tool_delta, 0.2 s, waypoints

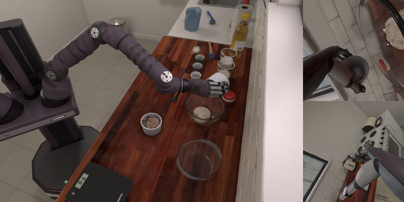R -578 445 432, 100 5 1, 0 18 -98, 114, tips 15 -24 137, 21 109 141, 4 109 141, -13 110 136, -28 111 118. L 265 671 719, 79 22 57, -60 12 79, 91, tips 15 9 141, 21 -96 141, 4 -97 141, -13 -93 136, -28 -98 121. Camera 837, -4 73 68, 100 5 0

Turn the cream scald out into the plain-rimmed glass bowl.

R500500500500500500500 L499512494498519482485t499480502i499518499m500509499r500502500
